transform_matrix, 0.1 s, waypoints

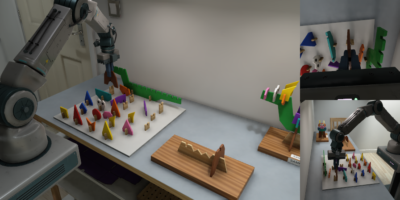R 661 164 129, 0 0 -100, 100 -6 0, 5. Base. Camera -261 -702 653, 73 49 -48, 55 -83 -2
matrix: 0.061 0.998 -0.001 0.661 0.998 -0.061 -0.003 0.164 -0.003 -0.001 -1.000 0.129; gripper: 0.005
base: 0.000 0.000 0.000

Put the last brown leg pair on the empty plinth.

matrix: 0.062 0.998 0.008 0.654 0.998 -0.062 -0.001 0.149 -0.001 0.008 -1.000 0.151; gripper: 0.000
